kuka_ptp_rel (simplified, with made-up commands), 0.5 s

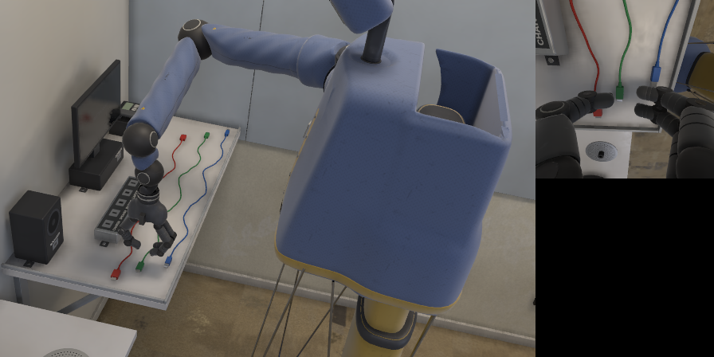R joints 80 26 -109 117 -70 -19 -6, 556 -28 61, 0 5 -100, -100 -7 0, 31, tips 0 -27 158, 15 26 160, -15 26 160. Torso joints 895. Base. Camera 25 1228 1289, 14 -81 -57, -96 -25 13

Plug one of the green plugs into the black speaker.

PTP_REL {A1 -1.24, A2 -0.11, A3 -0.41, A4 -1.92, A5 1.05, A6 -0.74, A7 -1.93}
GRIP(31.1)
